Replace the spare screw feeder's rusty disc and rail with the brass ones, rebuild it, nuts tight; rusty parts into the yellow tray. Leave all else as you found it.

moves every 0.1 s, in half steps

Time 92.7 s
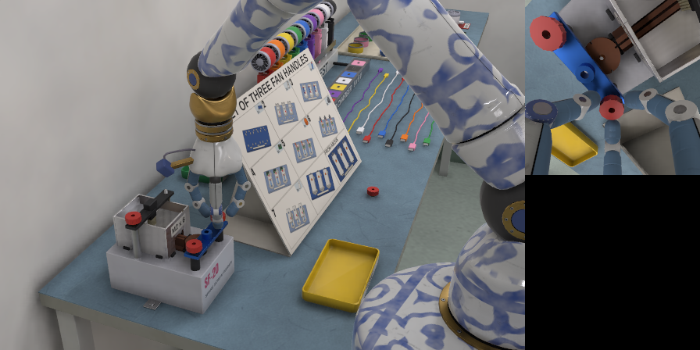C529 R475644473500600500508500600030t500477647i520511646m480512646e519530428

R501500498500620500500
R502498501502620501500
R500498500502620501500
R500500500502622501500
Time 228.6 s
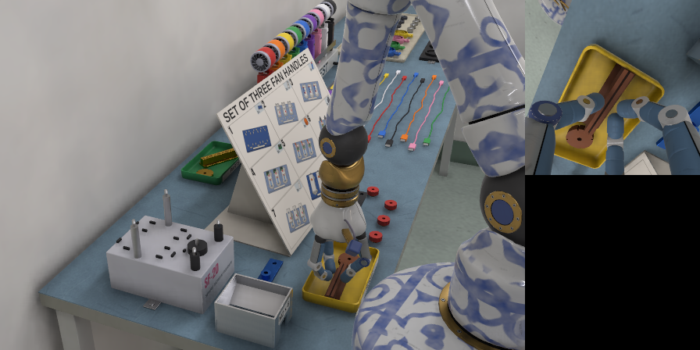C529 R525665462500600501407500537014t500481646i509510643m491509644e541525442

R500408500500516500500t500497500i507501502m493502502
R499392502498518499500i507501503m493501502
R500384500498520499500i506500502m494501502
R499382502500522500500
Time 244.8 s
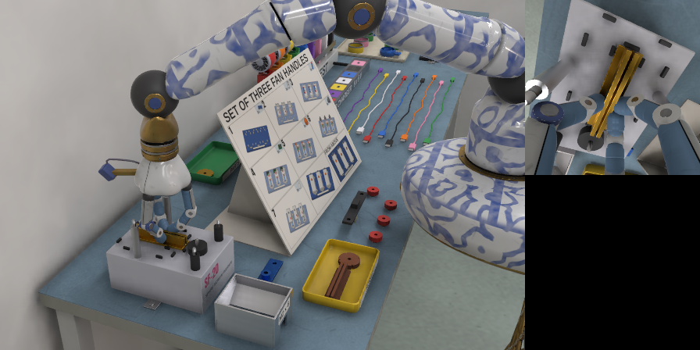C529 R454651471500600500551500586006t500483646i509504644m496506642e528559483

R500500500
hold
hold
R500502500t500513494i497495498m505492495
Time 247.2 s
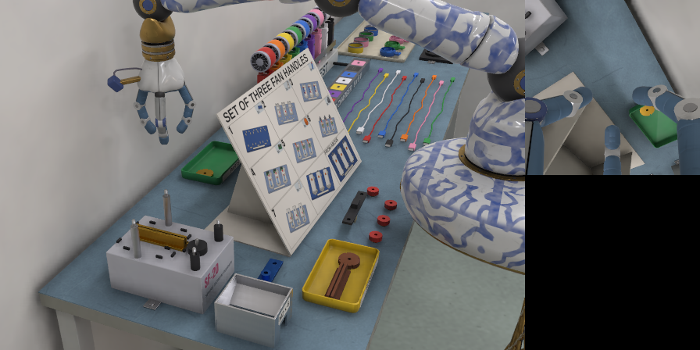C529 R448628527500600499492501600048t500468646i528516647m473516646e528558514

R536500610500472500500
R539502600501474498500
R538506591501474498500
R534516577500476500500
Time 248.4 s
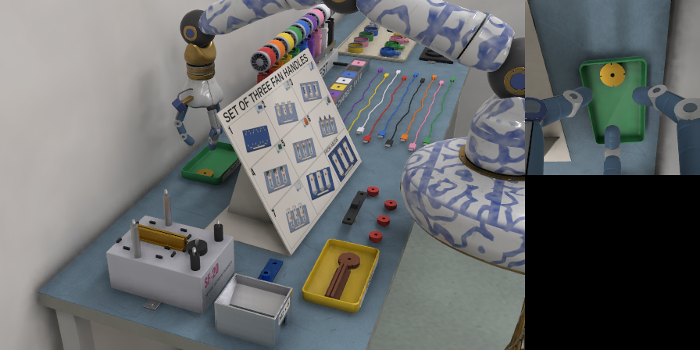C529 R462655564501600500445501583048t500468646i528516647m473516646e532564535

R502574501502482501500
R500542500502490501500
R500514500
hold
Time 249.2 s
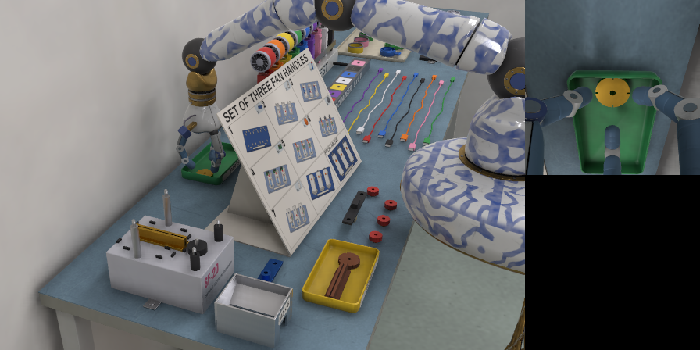C529 R462667564500600500438500578048t500468646i528516647m473516646e530571536

R499520502
R502520501
R500518500
R500512500
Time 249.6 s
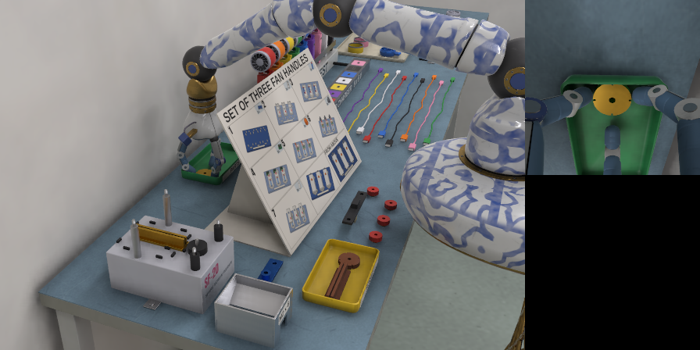C529 R462671564500600500438500578048t500468646i528516647m473516646e530574536

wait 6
R500502500
hold
hold
Rt500502500i498499500m502499500
Rt500505500i496498500m504498500
hold
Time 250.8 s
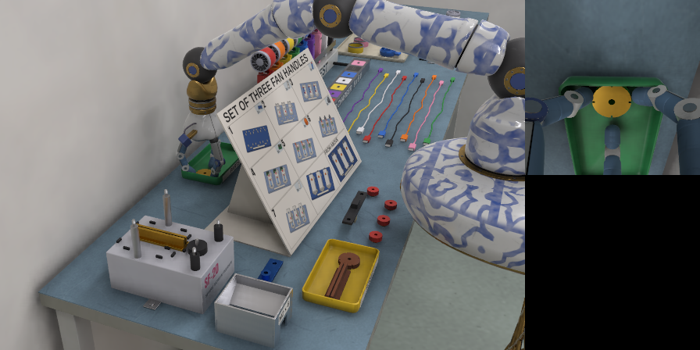C529 R462672564500600500438500578045t500470646i527516647m474515646e530575536

Rt500502499i496497499m503498499
R504502505t500502499i494496498m504498499
R506502510t500504499i492495498m505497499
R507500513i493496498
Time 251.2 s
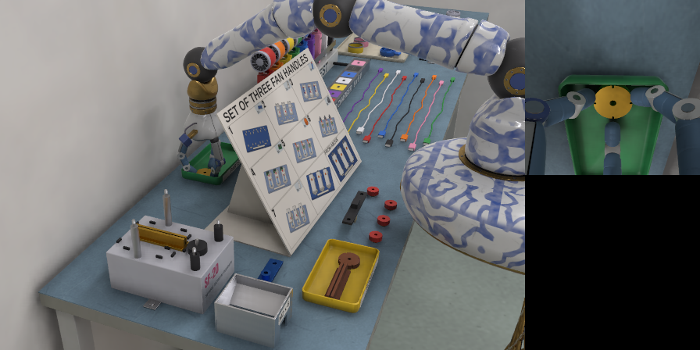C529 R462672565500600500438500578039t500472646i525514646m478513646e530575536

R507500513
R506500514
R507500513i497496499m499500500
Rt500503499m499501500
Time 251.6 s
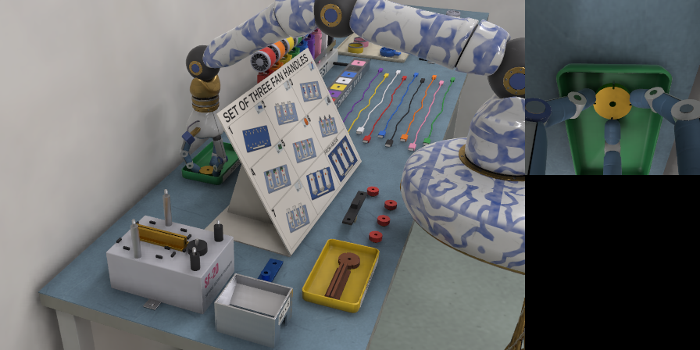C529 R463672567500600500438500578036t500472646i524515646m481511645e531575538

R501500503
hold
hold
Rt500502499i498498499
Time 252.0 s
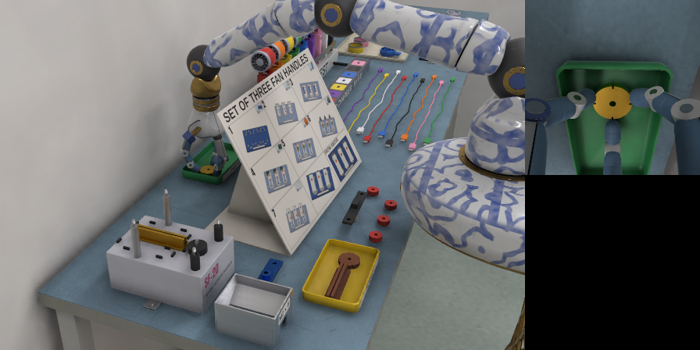C529 R464672568500600500438500578037t500472646i524514646m480512645e531575538

Rt500501500i499499500
R497504494t500499500i501500500
R495504488t500499500i501501500m499501500
R495504488t500498500i503501500m498501500
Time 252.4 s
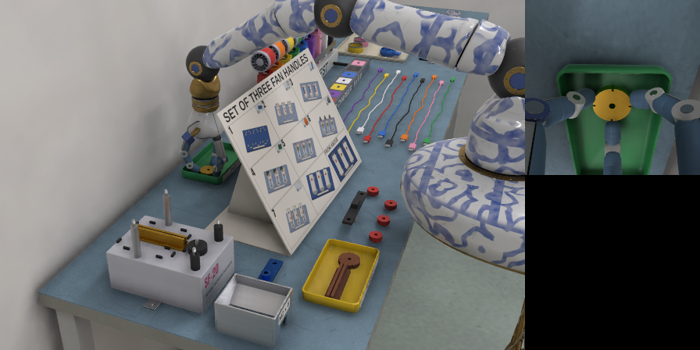C529 R463672567500600500438500578038t500471646i523515646m479512645e530575538

hold
R499504497t500497500i504501501m498501500
Ri504501501
Rt500501501i501499501m500500501
Rt500503501i498498501m502499501
hold
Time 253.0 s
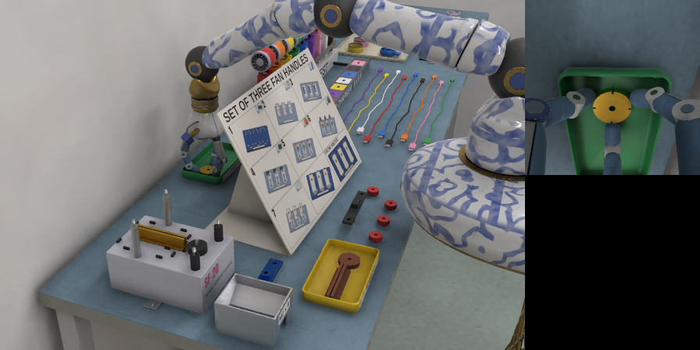C529 R463672567500600500438500578040t500471646i524515646m477513646e530575537

Rt500505500i497497500m503498500
Rt500506500i497496500m499500500
Rt500503500i499498500
Rt500504498i496496498m504497498
Rt500507497i492494497m509494497
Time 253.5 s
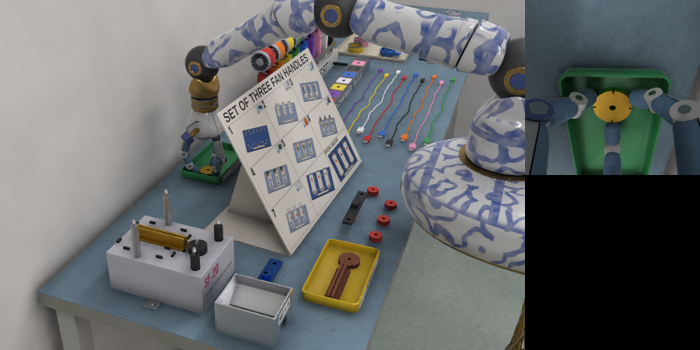C529 R463672566500600500438500578038t500473647i523515647m478513646e530575537

Rt500509497i490493496m511494496
R500504500m509495497
Rt500508497m508496497
hold
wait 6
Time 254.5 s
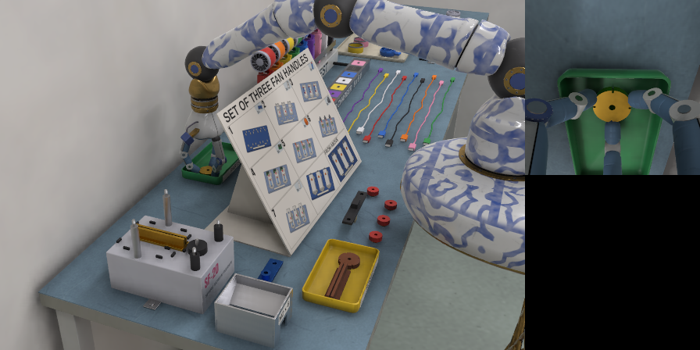C529 R463672566500600500438500578035t500473646i522514646m480512646e530575537

R500490500
R500474500
R500462500500502500500i492493496m507495497
R500454500500506500500t500508497i493491496m503497498
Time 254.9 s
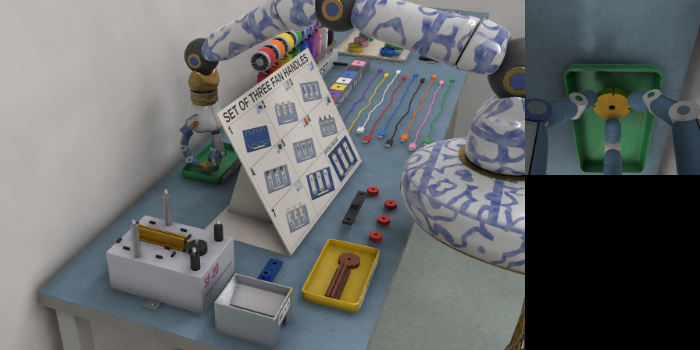C529 R463667566500600500439500579032t500474646i521515646m483510645e531572537

R500440500500512500500
R500420500500520500500
R500402500500526500500i494491497m503497499
R500394500500528500500
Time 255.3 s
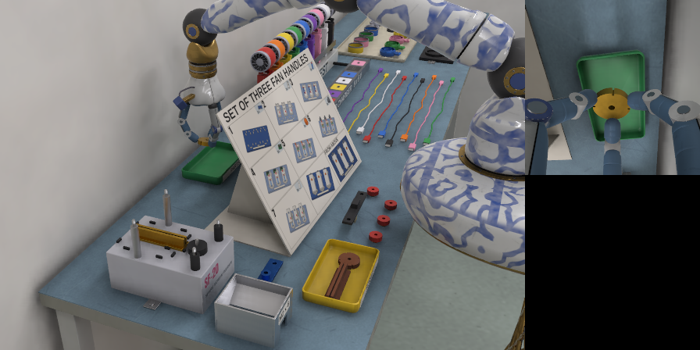C529 R463649566500600500451500587032t500474646i521514646m482510645e533562535

R500394500500528500500
R498400499500528500500
R498412495498524499500t500504499i495498498m506497497
R501426489498520499500i496500499m506498498
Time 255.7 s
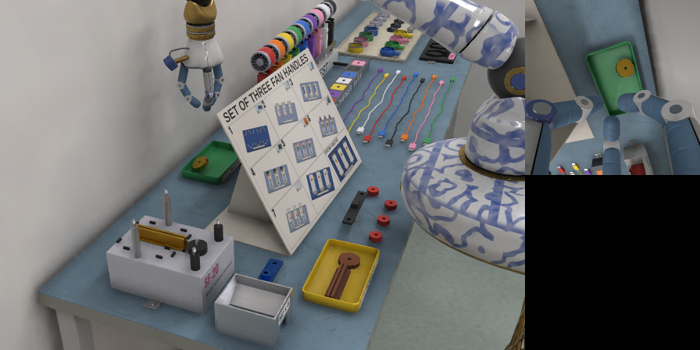C529 R463630566500600500468500595016t500482643i514506643m487507643e536554533

R501446489500516500500t500498503i501503504m500501503
R501474494t500498503
Rt500499502i501501503m499501503
Rt500503501i497499501m503499501
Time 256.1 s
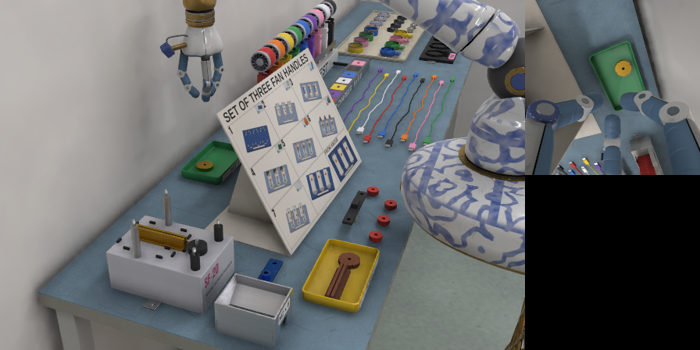C529 R463625564500600500473500596019t500481646i515509647m487508647e536551531

Rt500504500i495498500m504498500
Rt500504500i495498500m504497500
Rt500505500i495497500m504497500
Ri495497500m504497500
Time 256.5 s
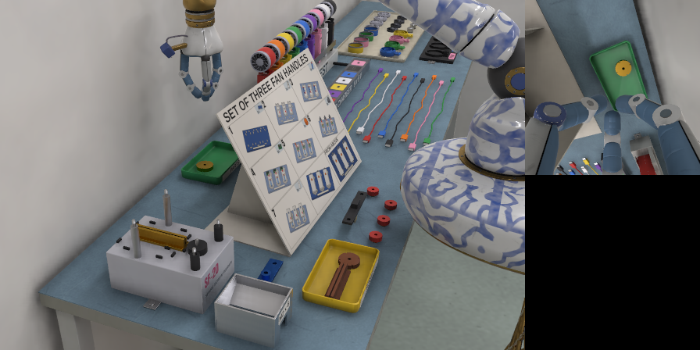C529 R463625564500600500473500596008t500486646i510506647m491505647e536551531

Rt500504501i495497500m505497500
Rt500504501i495497500m505497500
R499500502t500499500i504502500m496503500
R496504512500492500500t500492499i509505499m490506499
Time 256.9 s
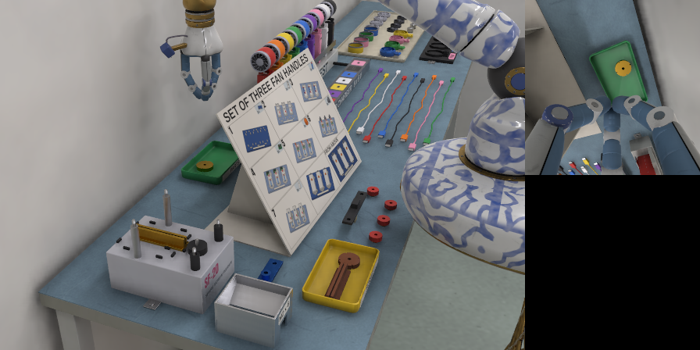C529 R463625565500600500472500596004t500488647i508505647m492504647e536552531

R493512521500484500500t500486499i514508499m485509499
R493526526500478500500t500483500i516510500m483510500
R492536523500474500500t500486500i514508500m486508500
R495548518500468500500
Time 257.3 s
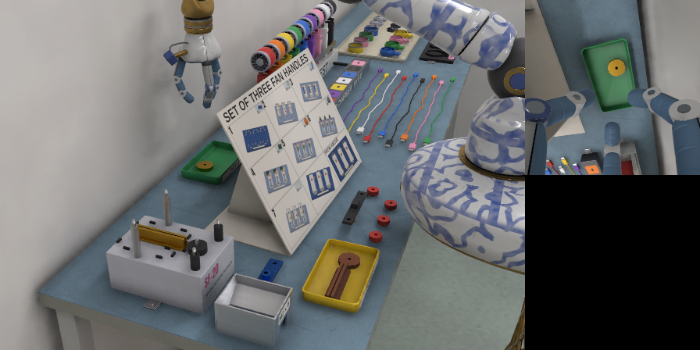C529 R461631570500600500457500590042t500470647i525514647m475514647e534558535

R495560513500462500500
R497574510500456500500
R497584505500450500500
R499596502500444500500
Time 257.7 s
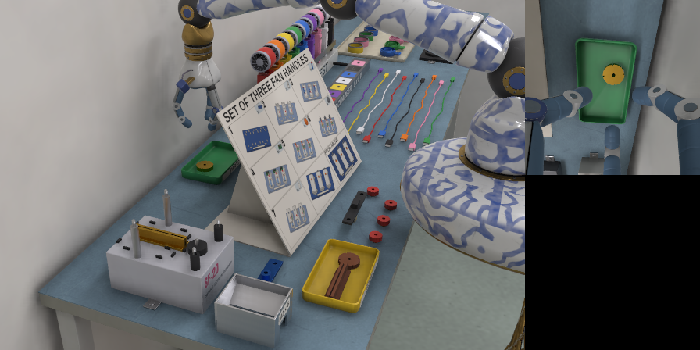C529 R460647571500600500429500571048t500468646i528516647m472516646e533566538

R500604500500440500500
R502594501500444500500
R500574500500456500500
R500542500502474501500
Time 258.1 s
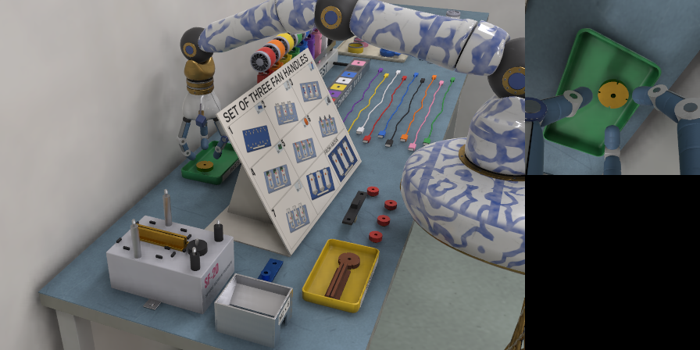C529 R461665572501600500409501541048t500468646i528516647m472516646e531577540

hold
hold
hold
hold
hold
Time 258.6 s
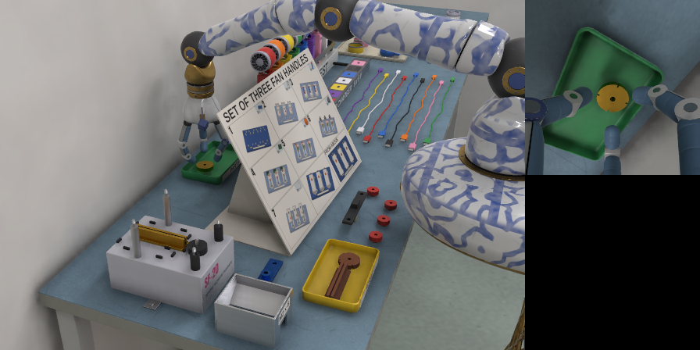C529 R461665571500600501408500540048t500468646i528516647m472516646e531577539

R499508502
R498518504
R500524504
R501522503
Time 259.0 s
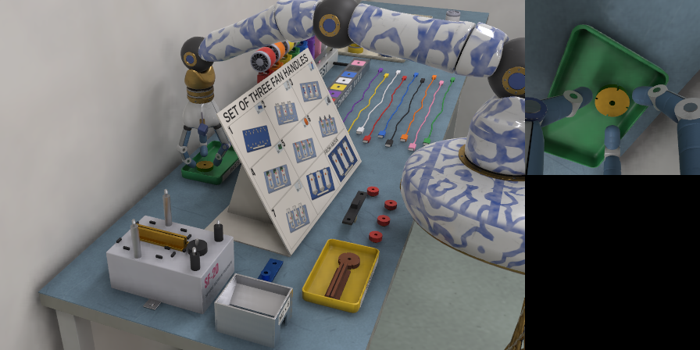C529 R460669572500600500408500540048t500468646i528516647m472516646e530580540

R500522500
R498520499
R500512500
hold
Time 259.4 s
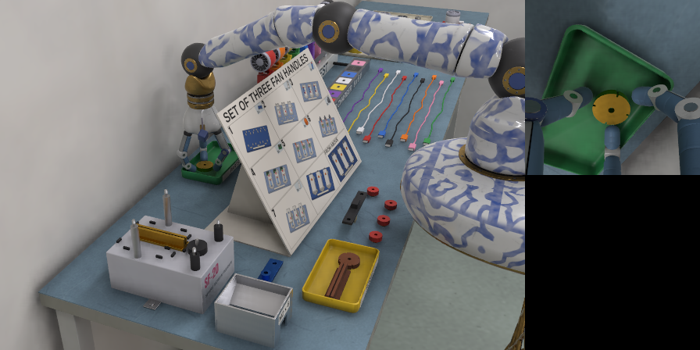C529 R460672572500600500408500540048t500468646i528516646m472516646e530583540

hold
hold
Rt500504500i497499500m504498500
hold
Rt500504500m504498500
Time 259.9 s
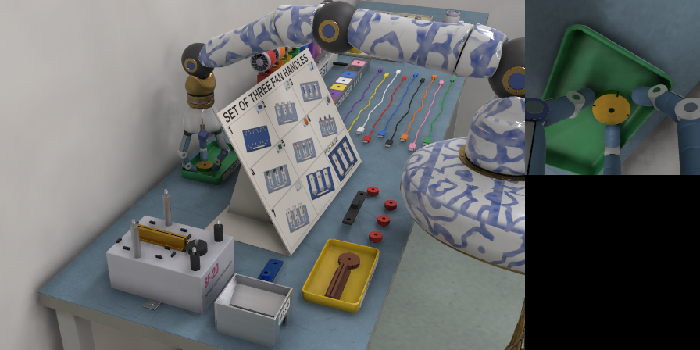C529 R460672572500600500408500540043t500471646i527515646m475514646e530583540

Rt500504500i496498500m504498500
Rt500504500m504498500
Rt500505500i499500500m504498500
Rt500502499i497499499m502498499
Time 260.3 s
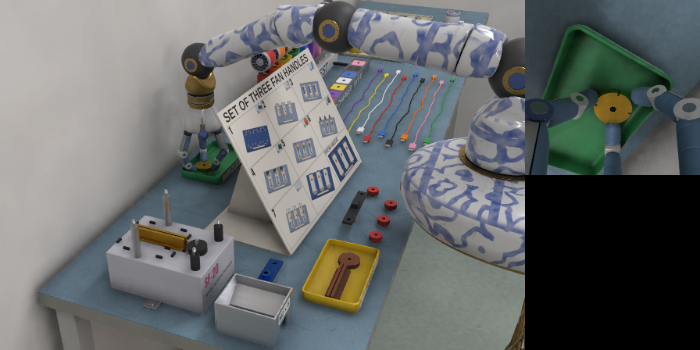C529 R460672572500600500408500540039t500475647i527515646m478514647e530583540

Rt500504498i493496498m506496497
Rt500506498i490495497m509494496
Rt500505498
Rt500506498i491495497m508495497
hold
hold
R500502500500500500500
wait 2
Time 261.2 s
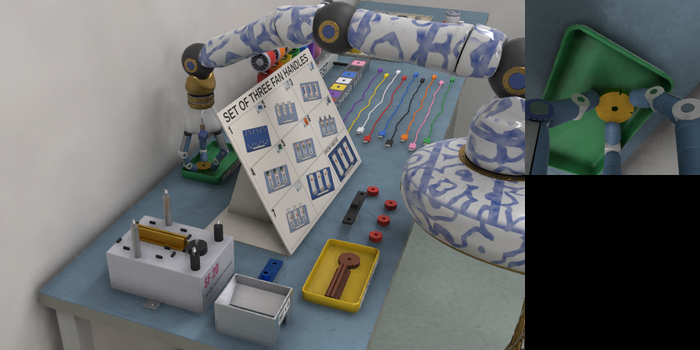C529 R460672572500600500408500540035t500476646i524514645m480512646e530583540

hold
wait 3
R502486501
R502470501
R500456500
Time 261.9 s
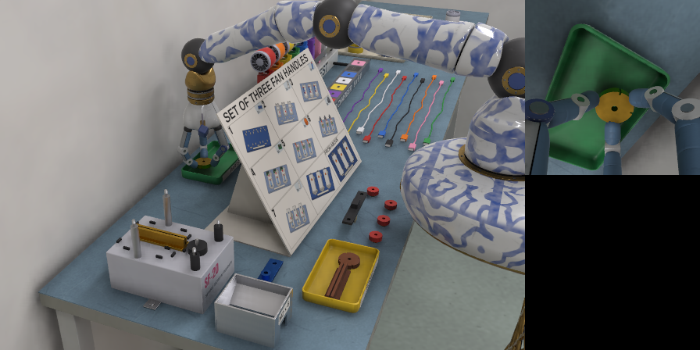C529 R460668572500600500408500540034t500476646i524514645m479512646e531581540

R500450500500502500500
R500430500498506499500
R500410500500510500500
R500392500500510500500
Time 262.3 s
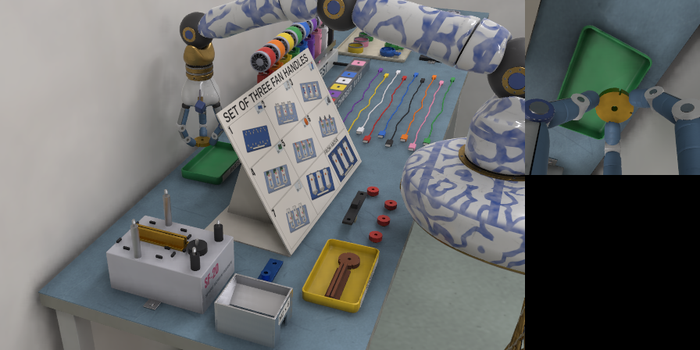C529 R460653572500600500410499544034t500476646i524514645m479512646e532572539

R500386500500510500500
R500388500500512500500
R499396497500512500500
R501412494498510499500
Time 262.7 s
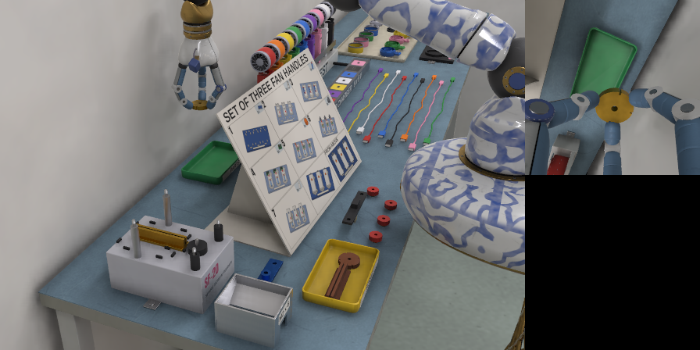C529 R460630572499600500414499551034t500476646i524514645m479512646e534562538

R501424489499508497500
R505436482501506498500
R504444475500506500500
R506454467500506500500
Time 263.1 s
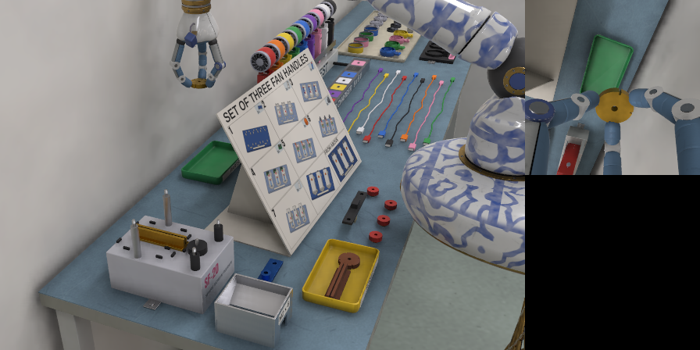C529 R461617567500600500417500555034t500476646i524514645m479512646e535557535

R506466463500504500500
R508476456500504500500
R509484455498506499500
R504492471i493495498
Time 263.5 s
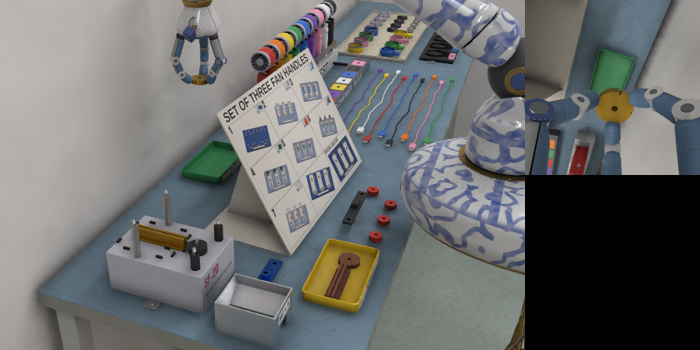C529 R463613559500600500419500558034t500476646i524514645m479512646e538548530

hold
R503500499
hold
hold
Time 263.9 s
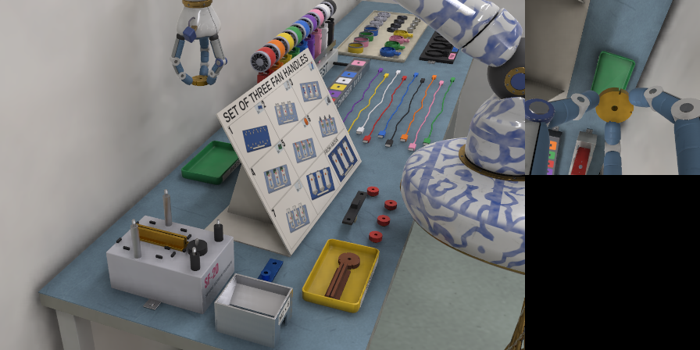C529 R463613558500600500419500558035t500476646i525513646m480512646e539547530

hold
B499504500
B499510500
B498517500
B497524501
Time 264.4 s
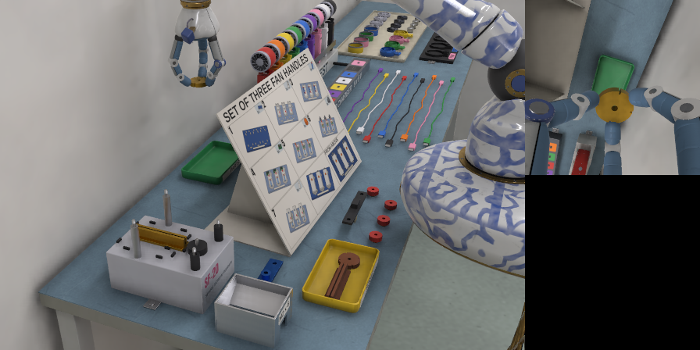C529 R462613555500600500419500558035t500476646i525513646m480512646e537547526

B495531501
R499498497502500501500 B495537500
B494542500
B494546501
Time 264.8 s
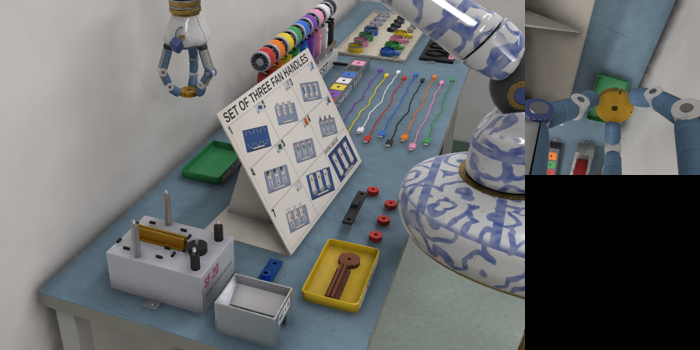C529 R458613540500600500419500558035t500476646i525513646m480512646e534547512

R500498500 B493550501
Ri491495497m507495497 B493552501
B492553501
B493552501
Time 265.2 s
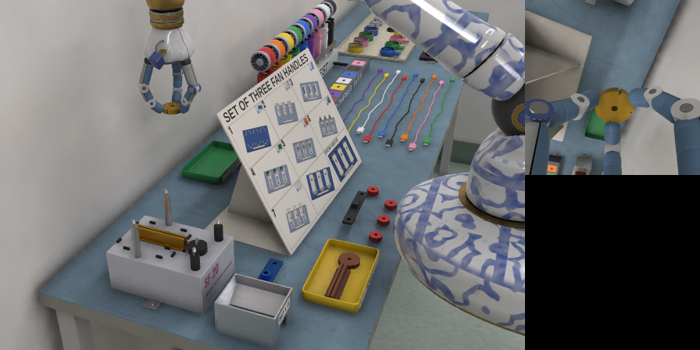C529 R452613519500600500418500558034t500476646i524513646m480512646e528547490

B493552501
B493550501
B493547500
B494542500
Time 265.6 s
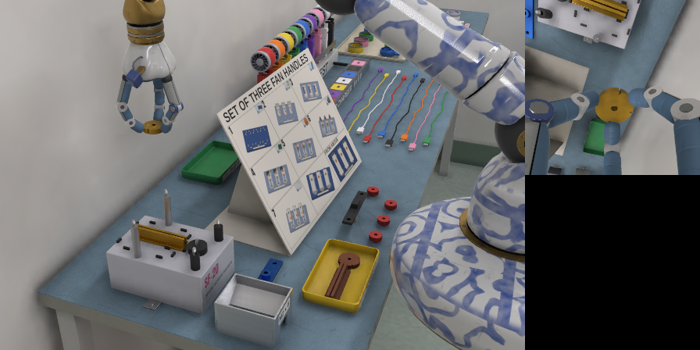C529 R447613500500600500418500558034t500476646i524513646m479512646e523547470

B495537500
B496531501
B497525501
B497518501
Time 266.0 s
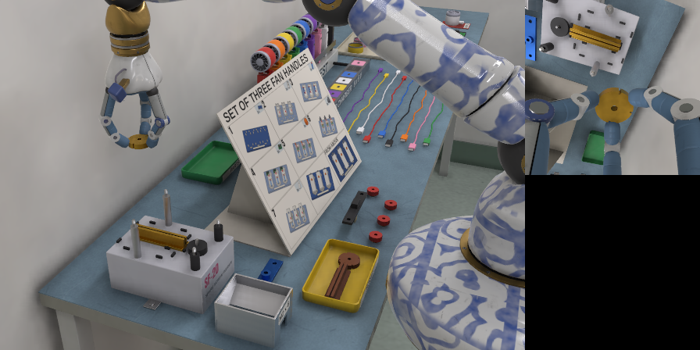C529 R443613484500600500418500558034t500476646i524513646m479512646e519547457

B498511500
hold
hold
hold
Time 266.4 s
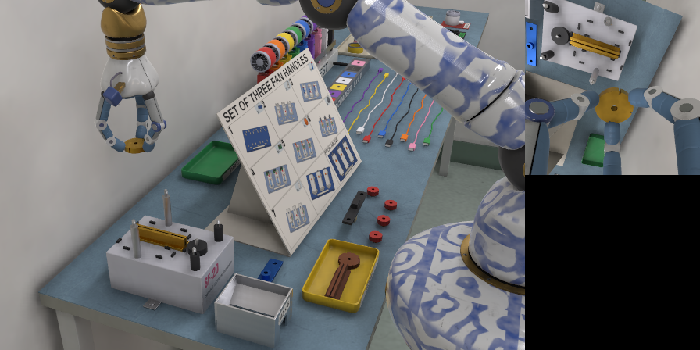C529 R442613482500600500418500558034t500476646i524513646m479512646e519547454

hold
hold
hold
R505492498
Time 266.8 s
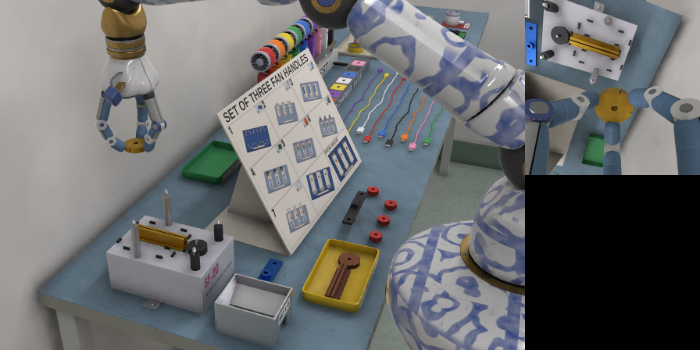C529 R443613482500600500418500558034t500476646i524513646m479512646e519547454

R514484491
R530486478
R548494467
R554498463
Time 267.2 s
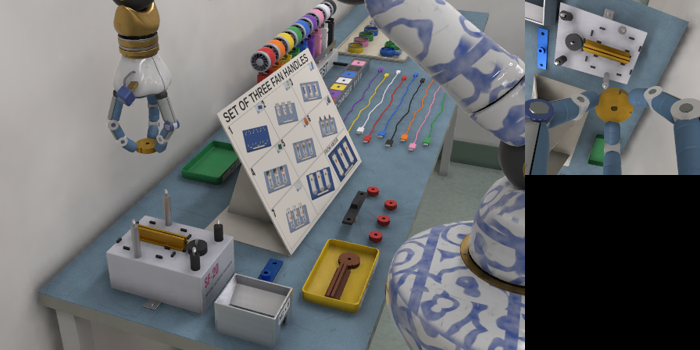C529 R450611477500600501418499558034t500476646i524513646m479512646e524538451

R550502466
R545508467
R544514469498500499500
R539518473
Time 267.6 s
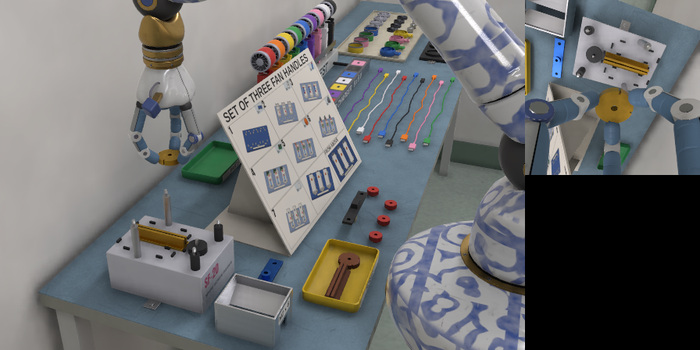C529 R459614470500600500418500558034t500476646i524513646m479512646e532528447

R535522478
R529528479
R527534480
R522540485
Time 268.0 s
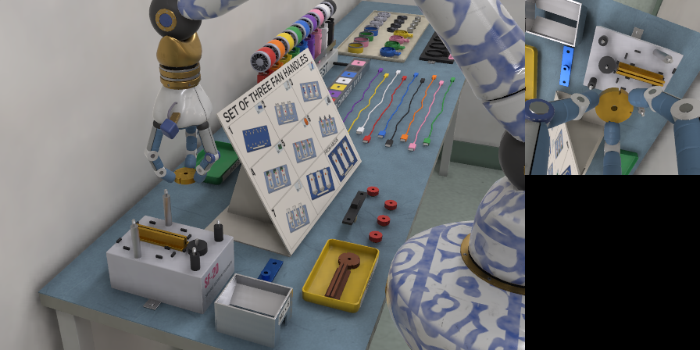C529 R465620466500600500418500558034t500476646i524513646m479512646e536525445

R517546489
R512550491
R508554493
R506564497
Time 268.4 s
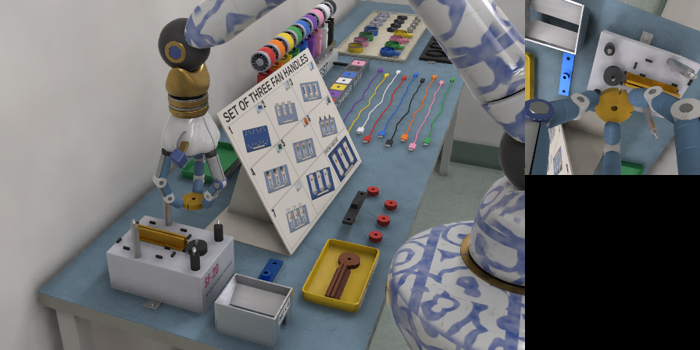C529 R467631464500600500418500558034t500476646i524513646m479512646e534526445

R503572499
R501572498
R500562500
R502536501
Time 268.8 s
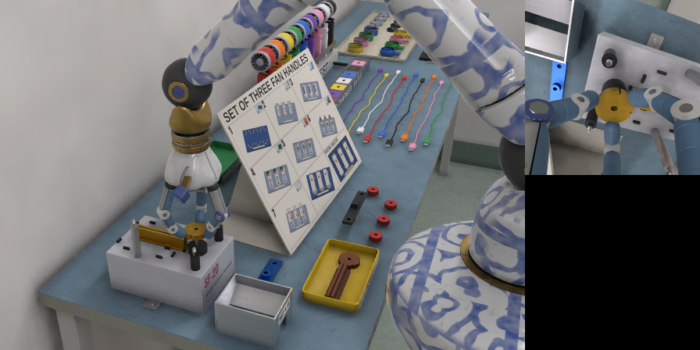C529 R468644464500600500418500558034t500476646i524513646m479512646e528532447

hold
hold
R500498500
hold
R500504500
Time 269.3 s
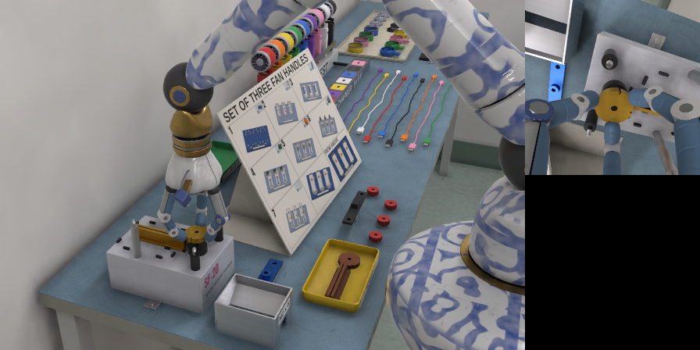C529 R468646465500600500418500558034t500476646i524513646m479512646e528532448

R499508502
R499512502
R500514500
R501516498
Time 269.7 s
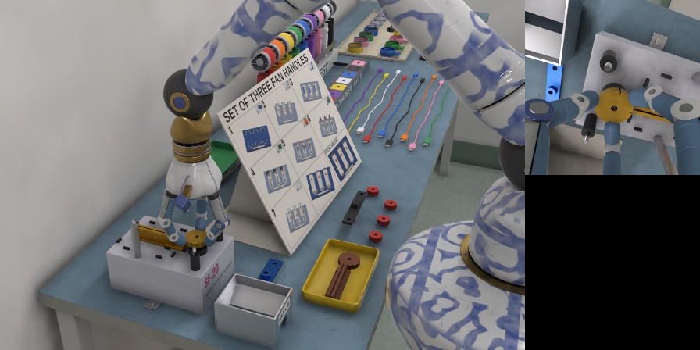C529 R468649465500600500418500558034t500476646i524513646m479512646e527533448

R500516500
R500510500
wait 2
R500500500t500505498i494496497m505497498
Rt500502499i498499499m502499499
Rt500499500i501500500m499500500
R500498500t500499500i501501500m499501500
